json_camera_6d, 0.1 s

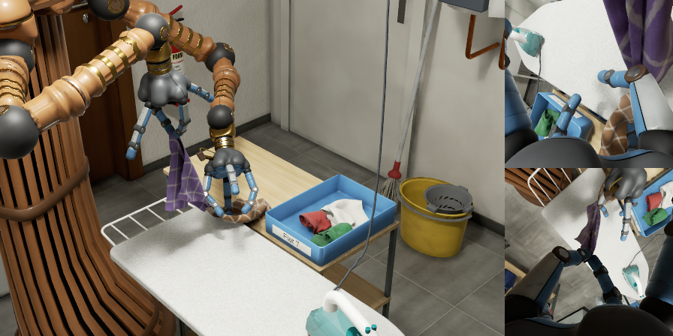R -201 -95 1795, 11 79 60, 78 31 -55, 0, tips 0 -8 178, 146 0 157, 1 10 177, -146 0 157. L -57 118 2007, 13 95 -30, -99 10 -13, 50, tips 0 35 179, 139 0 161, 0 -35 179, -137 0 163. Base. Camera 2124, -2 -86 -52
{"right": {"position": [-0.201, -0.095, 1.795], "rotation": [0.620, -0.528, 0.580, 0.777, 0.313, -0.546], "gripper": 0.000, "thumb": [0.000, -0.008, 0.178], "index": [0.146, 0.000, 0.157], "middle": [0.001, 0.010, 0.177], "ring": [-0.146, 0.000, 0.157]}, "left": {"position": [-0.057, 0.118, 2.007], "rotation": [0.092, -0.312, -0.946, -0.987, 0.097, -0.129], "gripper": 0.050, "thumb": [0.000, 0.035, 0.179], "index": [0.139, 0.000, 0.161], "middle": [0.000, -0.035, 0.179], "ring": [-0.137, 0.000, 0.163]}, "base": [0.000, 0.000, 0.000]}

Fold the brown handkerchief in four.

{"right": {"position": [-0.203, -0.099, 1.790], "rotation": [0.620, -0.528, 0.581, 0.777, 0.312, -0.546], "gripper": 0.000, "thumb": [0.000, -0.003, 0.175], "index": [0.146, 0.000, 0.157], "middle": [0.000, 0.001, 0.172], "ring": [-0.146, 0.000, 0.157]}, "left": {"position": [-0.056, 0.120, 2.008], "rotation": [0.086, -0.332, -0.940, -0.987, 0.101, -0.126], "gripper": 0.050, "thumb": [0.000, 0.035, 0.178], "index": [0.140, 0.000, 0.160], "middle": [0.000, -0.035, 0.179], "ring": [-0.140, 0.000, 0.161]}, "base": [0.000, 0.000, 0.000]}
